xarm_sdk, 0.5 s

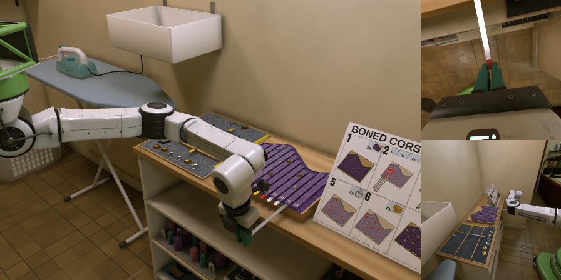R 459 -573 41, 20 -8 -98, -37 -93 0, 10. Base. Camera -269 -798 752, 81 34 -48, 38 -93 -3
arm.set_servo_cartesian([458.7, -573.2, 41.3, 179.9, -12.5, -21.5])
arm.set_gripper_position(88)
base.move(0.0, 0.0, 0.0)

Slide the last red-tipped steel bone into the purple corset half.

arm.set_servo_cartesian([567.4, -615.7, 41.6, 179.9, -13.0, -21.5])
arm.set_gripper_position(0)
